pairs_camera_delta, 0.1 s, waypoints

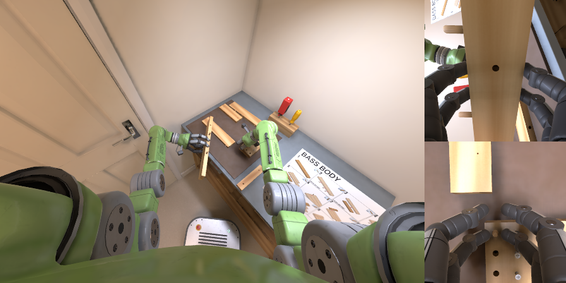R 183 11 869, -25 25 94, 78 -53 35, 13, tips 19 -14 147, 18 14 147, -18 15 147, -18 -15 146. L -39 25 783, 94 25 21, -32 50 81, 56, tips 19 36 146, 18 -36 146, -18 -36 146, -18 36 146. Base. Camera 794, 0 -55 -83

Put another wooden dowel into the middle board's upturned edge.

R: position x=+0 y=+0 z=+0 rotation rx=-0.1 ry=+0.0 rz=+0.1 grip=-7 thumb thumb_x=+0 thumb_y=+5 thumb_z=+0 index index_x=+0 index_y=-6 index_z=+0 middle middle_x=+0 middle_y=-6 middle_z=+0 ring ring_x=+0 ring_y=+5 ring_z=+0 | L: position x=+0 y=+0 z=+0 rotation rx=+0.2 ry=+0.0 rz=+0.0 grip=-15 thumb thumb_x=+0 thumb_y=-32 thumb_z=-11 index index_x=+0 index_y=+46 index_z=-19 middle middle_x=+0 middle_y=+45 middle_z=-17 ring ring_x=+0 ring_y=-46 ring_z=-20 | base forward=+0 left=+1 turn_left=+0.0
